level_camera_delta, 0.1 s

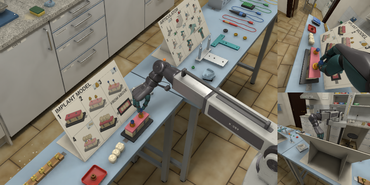R 3 1232 1097, -2 100 -8, -89 -5 -45, 7, tips 15 37 123, 24 66 123, 6 53 122, -8 31 76, -18 32 68. Base. Camera 2227, -1 71 70, 100 1 0

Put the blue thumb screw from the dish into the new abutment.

R500508500500500500493t501504499i500496499m500500500r500499497l501500499 B500500500
